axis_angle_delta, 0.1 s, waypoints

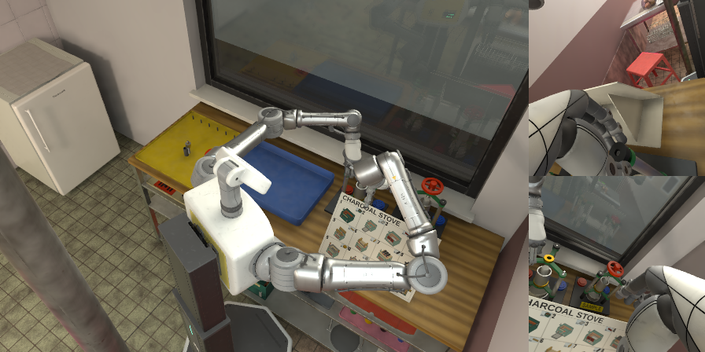R 534 -176 1254, 0 0 -100, 100 0 0, 104, tips 9 -10 133, 25 112 135, 6 113 135, -11 113 131. L 695 104 1035, 1 -1 -100, 53 85 0, 21, tips 15 -32 134, 25 -68 135, 6 -70 135, -11 -46 60. Base. Camera -335 -732 2407, 39 55 -74, 81 -58 -1

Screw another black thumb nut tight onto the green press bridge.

right position: -0.1 -0.2 0.0; rotation: 0.87 -0.48 0.14 0.2; thumb: 0.0 0.0 0.0; middle: 0.0 0.0 0.0; ring: 0.0 0.0 0.0
left position: -0.2 -0.3 0.2; rotation: 0.04 0.01 -1.00 18.5; gripper: 1.0; thumb: 0.0 0.0 0.0; index: 0.0 -0.1 0.0; middle: 0.0 -0.1 0.0; ring: 0.0 0.0 0.0
base: 0.0 0.0 0.0
